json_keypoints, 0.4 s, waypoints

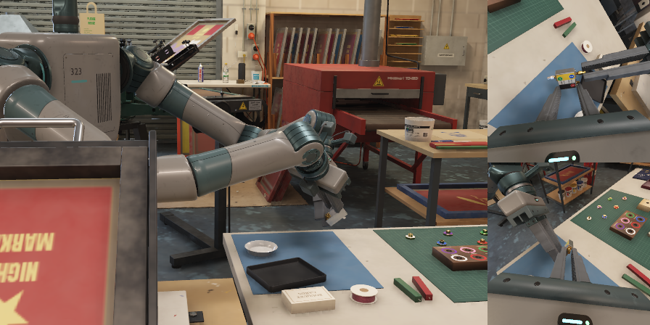R 741 106 138, 6 75 -66, 94 -27 -21, 13. L 709 136 90, 26 -56 -79, -11 -83 55, 40. Camera 1078 -1106 502, -42 88 -21, 90 43 2
{"right": {"points": [733.0, 16.4, 216.8, 725.0, 110.8, 141.2, 756.2, 101.8, 134.1]}, "left": {"points": [677.2, 203.1, 184.3, 705.3, 111.2, 106.4, 712.0, 161.2, 73.2]}}

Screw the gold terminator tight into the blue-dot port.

{"right": {"points": [725.8, 4.3, 202.2, 723.3, 108.1, 140.0, 754.6, 99.2, 132.8]}, "left": {"points": [677.1, 203.0, 184.6, 707.6, 127.4, 95.9, 709.9, 144.7, 84.4]}}
